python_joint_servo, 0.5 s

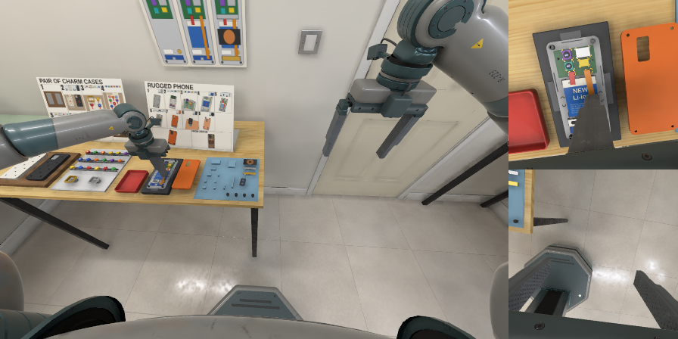R joints 91 46 -59 123 -71 115 -98, 467 -234 1088, 0 0 -100, 0 -100 0, 128. L joints 87 62 -97 104 -94 81 -138, 572 403 841, 0 0 -100, 0 -100 0, 0. Torso joints 658. Base. Camera 133 4 1381, 66 3 -75, 5 -100 0
right.servo_j([1.587, 0.801, -1.038, 2.147, -1.244, 2.010, -1.718])
right.gripper.move(0.128)
left.servo_j([1.524, 1.079, -1.701, 1.809, -1.635, 1.408, -2.406])
left.gripper.move(0.000)
torso.move(0.658)
base.move(0.000, 0.000, 0.000)

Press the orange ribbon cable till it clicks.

left.servo_j([1.558, 1.014, -1.702, 1.690, -1.596, 1.429, -2.464])
left.gripper.move(0.023)
